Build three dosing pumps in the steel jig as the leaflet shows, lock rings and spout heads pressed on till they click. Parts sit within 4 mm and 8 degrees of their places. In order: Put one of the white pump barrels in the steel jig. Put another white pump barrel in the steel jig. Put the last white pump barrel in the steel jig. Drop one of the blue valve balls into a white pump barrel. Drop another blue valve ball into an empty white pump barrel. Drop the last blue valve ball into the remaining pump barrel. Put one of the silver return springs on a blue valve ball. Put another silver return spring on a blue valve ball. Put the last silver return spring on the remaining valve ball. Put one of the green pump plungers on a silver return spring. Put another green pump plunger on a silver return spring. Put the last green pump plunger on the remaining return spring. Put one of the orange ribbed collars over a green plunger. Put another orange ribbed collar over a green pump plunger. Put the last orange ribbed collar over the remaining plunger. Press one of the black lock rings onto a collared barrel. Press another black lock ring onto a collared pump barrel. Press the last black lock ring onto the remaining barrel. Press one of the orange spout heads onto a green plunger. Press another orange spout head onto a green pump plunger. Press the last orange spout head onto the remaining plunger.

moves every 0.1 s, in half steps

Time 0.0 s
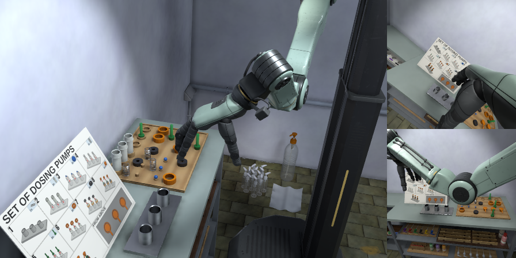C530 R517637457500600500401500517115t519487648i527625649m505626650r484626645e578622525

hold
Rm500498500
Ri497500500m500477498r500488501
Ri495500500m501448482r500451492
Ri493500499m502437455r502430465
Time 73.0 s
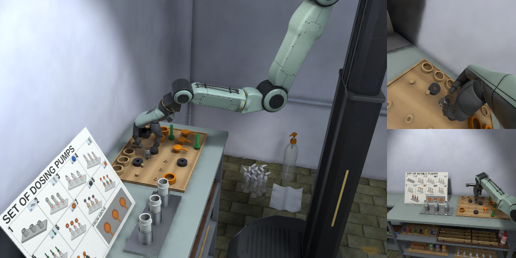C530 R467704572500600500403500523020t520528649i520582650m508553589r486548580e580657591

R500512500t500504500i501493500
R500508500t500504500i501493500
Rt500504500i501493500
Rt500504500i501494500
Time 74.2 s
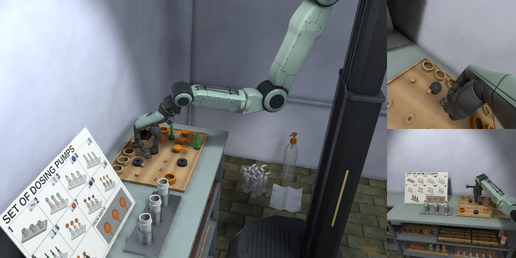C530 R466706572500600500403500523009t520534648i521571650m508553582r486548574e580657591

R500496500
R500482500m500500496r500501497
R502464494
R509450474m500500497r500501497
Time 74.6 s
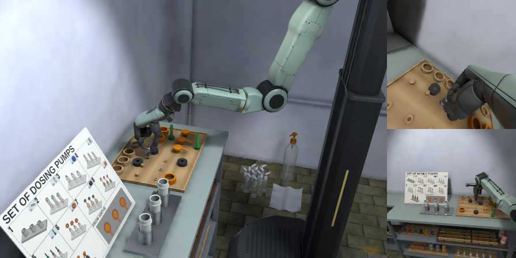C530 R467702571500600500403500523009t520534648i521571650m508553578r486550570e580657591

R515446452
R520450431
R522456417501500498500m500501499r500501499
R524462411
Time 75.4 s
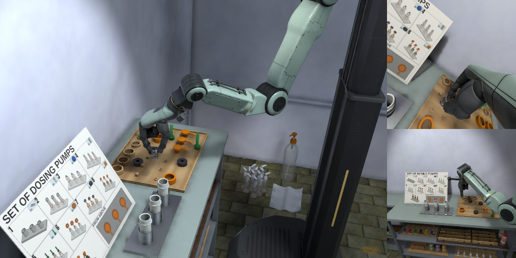C530 R476684537500600500403500523010t520534648i521571650m508554576r486551568e576654578

R527476406
R526482408
R525484413
R523488423
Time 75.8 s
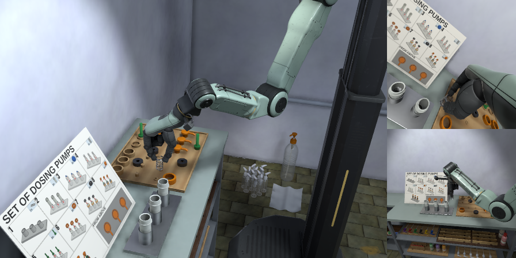C530 R482679517500600500403500523010t520534648i521571650m508554576r486551568e574650568

R518496437
R512504455
R509508474
R503506490
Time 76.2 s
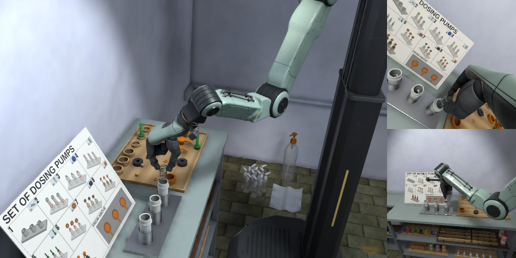C530 R485680506500600501403500523010t520534648i521571650m508554576r486551568e574648562

hold
hold
hold
R500506500
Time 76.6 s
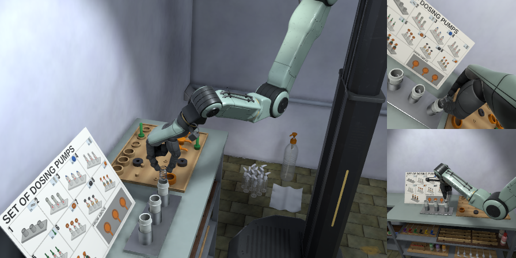C530 R485680506500600500403500523010t520534648i521571650m508554576r486551568e573648562

R500512500
R499518502
R499520502
R500524500
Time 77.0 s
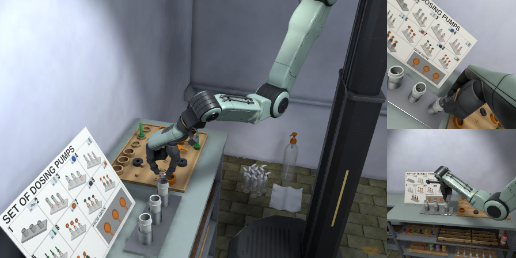C530 R485684506500600500403500523010t520534648i521571650m508554576r486551568e574648563

R500526500
R502524501
R500518500
R500508500
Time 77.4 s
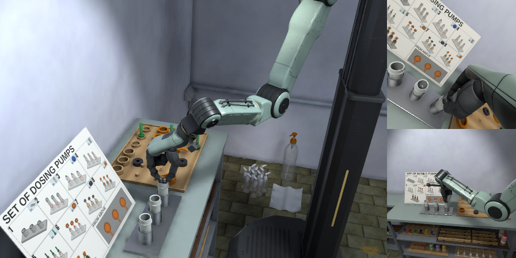C530 R485689506500600500403500523010t520534648i521571650m508554576r486551568e575649563

hold
hold
R500502500t500507498i501494498
Rt501500500i500499500
Rt500499500i500501500
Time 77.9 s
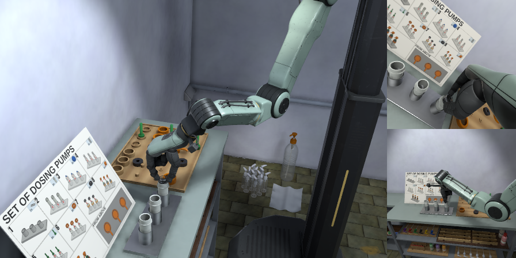C530 R485689506500600500403500523011t520533648i521572650m508554576r486551568e575649564

hold
Rt500499500i500501500
R500498503
R501484506t500495500i499505500m500500501r500500501
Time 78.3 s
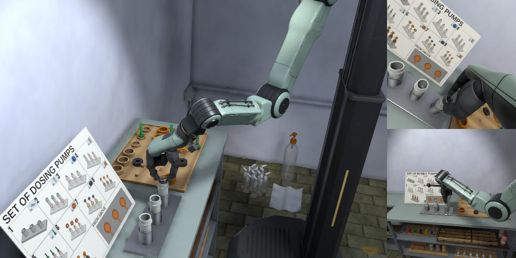C530 R485689506500600500403500523013t520532649i521574650m508554576r486551568e575649564

R501468516t500493500i499511500m500501504r500498505
R500464544t500495500m500498508r500499506
R501470574m500498509r500499506
R502480594t499501500r500499506
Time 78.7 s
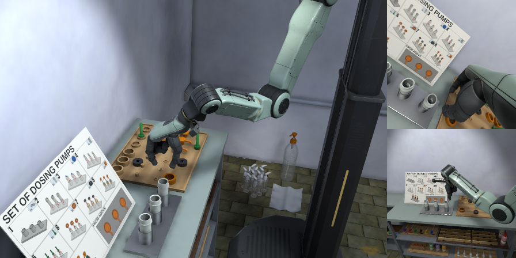C530 R485682515500600500403500523023t520526649i520584650m508553584r486550574e576651569

R502488604t499502500r500499505
R502494607m499500503r500499504
R502496607t500501500
R502500607m500500503
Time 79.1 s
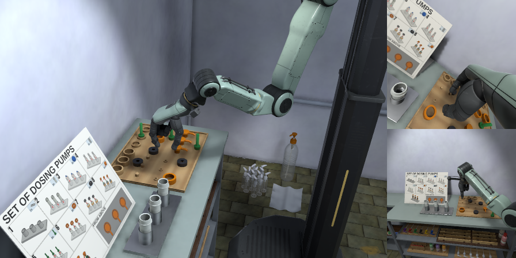C530 R486680542500600500403500522022t519528649i520585650m508552588r486548579e582656581

R501502606
R501504606
R502506607
R503510606
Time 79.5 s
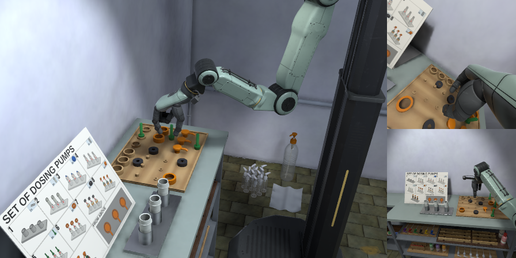C530 R486681566500600500403500522022t519528649i520585650m508552589r486548579e589659590

R503512606
R502514604
R502516604
R502520604
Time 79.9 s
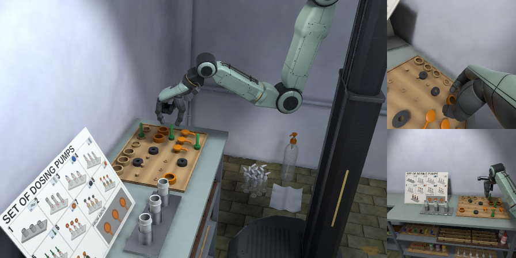C530 R487685589500600499403501522022t519528649i520585650m508552589r486548579e595661597

R502526600
R501530584
R501532567
R500530542
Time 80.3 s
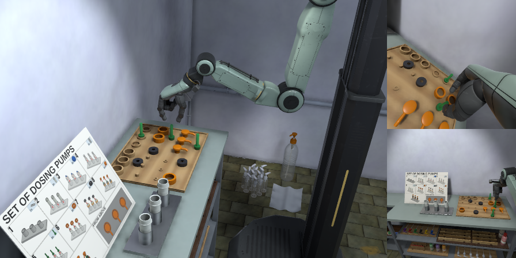C530 R487691606500600499403501523022t519528649i520585650m508552589r486548579e599661600

R500524520
R500514507
hold
hold
R501500498
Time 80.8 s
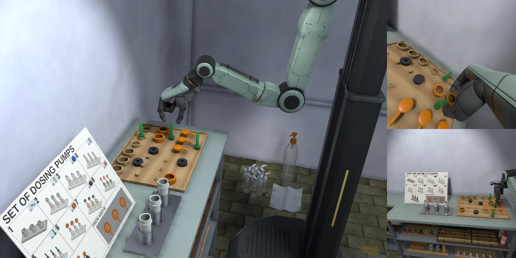C530 R487694608500600500403500523022t519528649i520585650m508552589r486548579e600661600

hold
hold
R502518501t500503500i500495500
R502536501t500505500i500493500
R500542500i500493500
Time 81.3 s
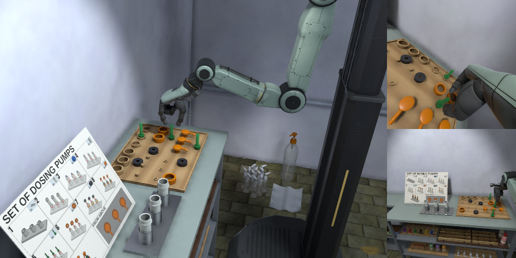C530 R488697608500600500403500523019t519529649i520582651m508552589r486548579e601662600

R500538500t500504500i501493500
R500532500t500504500i501493500
R500522500t500504500i501493500
R500512500t500504500i501493500
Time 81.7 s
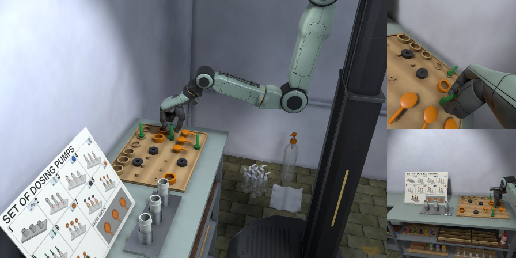C530 R487705608500600500403500523008t519535649i521572651m508552590r486548579e602662600

R500506500t500504500i501493500
R500502500t500505500i501493500
Rt500505500i501494499
Rt500503499
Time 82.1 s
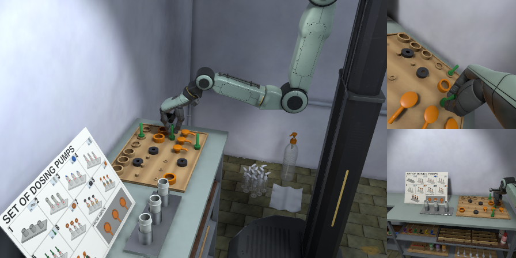C530 R487706608500600500403500523002t519539649i522566651m508552590r486548579e603662600

Rt501507498i501491497m500500498r500500498
Rt501512496i502487495m500499496r500500496
Rt501513496i502486495
Rt501514496i502486495m500500496r500500496
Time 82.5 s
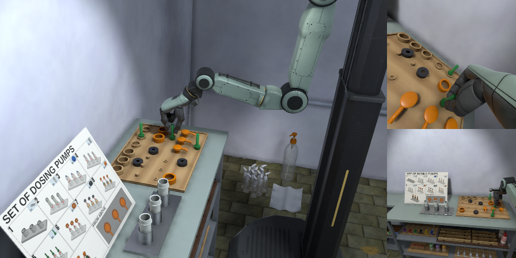C530 R487706608500600500403500523000t519539648i522564651m508552586r486548576e603662600

Rt502514496m500500496r500500497
Rm500500496r500500497
Rm500500496r500501497
R500498500
